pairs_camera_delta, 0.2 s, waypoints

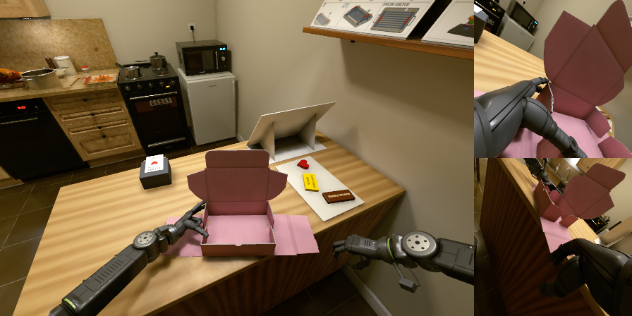R 333 313 583, -9 77 63, -79 -44 42, 40, tips 13 13 104, 20 66 105, 6 66 105, -9 34 55, -18 33 50. L -99 218 668, 98 11 16, 7 57 -82, 81, tips 24 26 95, 30 -114 88, 4 -111 100, -8 -31 49, -18 -32 45. Base. Head -4 39. Camera 1485, 0 -78 -63

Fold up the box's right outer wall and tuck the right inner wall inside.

R: position x=+43 y=+24 z=+12 rotation rx=+4.5 ry=-5.5 rz=-2.7 grip=+1 thumb thumb_x=+0 thumb_y=+0 thumb_z=+0 middle middle_x=+0 middle_y=+0 middle_z=+0 ring ring_x=+0 ring_y=+0 ring_z=+0 little little_x=+0 little_y=+0 little_z=-1 | L: position x=+0 y=+3 z=+2 rotation rx=+1.3 ry=+0.3 rz=+0.1 thumb thumb_x=-17 thumb_y=-3 thumb_z=+1 index index_x=-1 index_y=+0 index_z=+0 middle middle_x=+1 middle_y=+2 middle_z=+1 ring ring_x=+0 ring_y=+0 ring_z=+0 little little_x=+1 little_y=-1 little_z=+0 | base forward=+0 left=+0 turn_left=+0.0
